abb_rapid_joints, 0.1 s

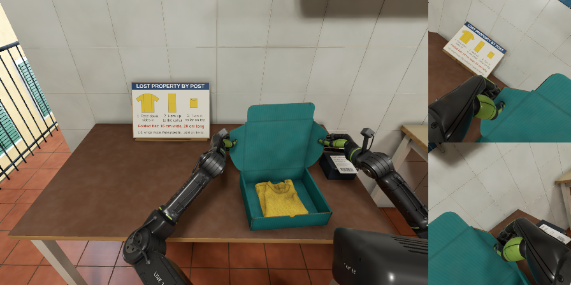R joints 60 38 -38 97 32 -56 108, 674 -177 1036, 60 72 -34, 77 -64 0, 0, tips 17 44 123, 20 57 125, 4 55 123, -12 54 120, -27 54 109. L joints 68 42 -51 96 34 -51 116, 676 159 1034, 58 -74 -34, -79 -62 0, 0, tips 16 -44 122, 23 -56 125, 4 -57 124, -12 -58 122, -27 -55 108. Torso joints 293. Base. Camera -57 230 1572, 80 1 -60, 0 -100 -1
T_ROB_R: MoveAbsJ [60.0,38.2,-37.5,97.0,32.2,-55.9,107.8], vmax, fine, tool0;
T_ROB_R: g_MoveTo 0.0;
T_ROB_R: Set_thumb [16.6,43.6,123.0];
T_ROB_R: Set_index [20.0,56.7,124.9];
T_ROB_R: Set_middle [4.4,55.0,123.3];
T_ROB_R: Set_ring [-12.0,54.1,119.8];
T_ROB_R: Set_little [-27.5,54.3,109.5];
T_ROB_L: MoveAbsJ [68.2,41.8,-51.1,96.1,33.8,-51.3,116.3], vmax, fine, tool0;
T_ROB_L: g_MoveTo 0.0;
T_ROB_L: Set_thumb [15.8,-43.9,122.2];
T_ROB_L: Set_index [23.4,-55.5,124.9];
T_ROB_L: Set_middle [4.2,-56.9,124.3];
T_ROB_L: Set_ring [-12.0,-58.0,121.8];
T_ROB_L: Set_little [-26.6,-54.6,108.5];
Set_torso [293.4];
Set_base [0.0,0.0,0.0];

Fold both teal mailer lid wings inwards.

T_ROB_R: MoveAbsJ [59.7,36.9,-37.7,97.6,29.8,-57.4,110.0], vmax, fine, tool0;
T_ROB_R: Set_thumb [20.9,67.2,111.4];
T_ROB_R: Set_index [19.8,42.0,118.9];
T_ROB_R: Set_middle [4.8,45.9,118.8];
T_ROB_R: Set_ring [-12.0,53.7,119.6];
T_ROB_R: Set_little [-27.4,54.3,109.5];
T_ROB_L: MoveAbsJ [67.9,40.4,-51.0,96.7,31.2,-53.3,118.6], vmax, fine, tool0;
T_ROB_L: Set_thumb [19.3,-65.0,112.1];
T_ROB_L: Set_index [20.1,-38.9,117.0];
T_ROB_L: Set_middle [4.5,-49.2,120.6];
T_ROB_L: Set_ring [-11.5,-51.6,119.3];
T_ROB_L: Set_little [-25.5,-54.6,108.4];
